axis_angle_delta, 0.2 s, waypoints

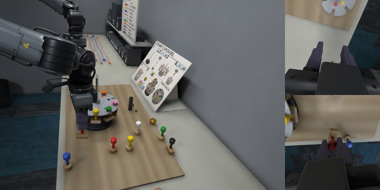R 200 -331 141, 0 -1 -100, 26 -97 0, 21. L 143 203 169, 0 0 -100, -98 -20 0, 42. Base. Camera 246 -852 537, 23 85 -48, 97 -20 11

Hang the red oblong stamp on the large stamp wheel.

right position: -1.8 3.7 0.0; rotation: 0.02 -0.01 1.00 22.5; gripper: 0.0
left position: 0.0 0.0 0.0
base: 0.0 0.0 0.0
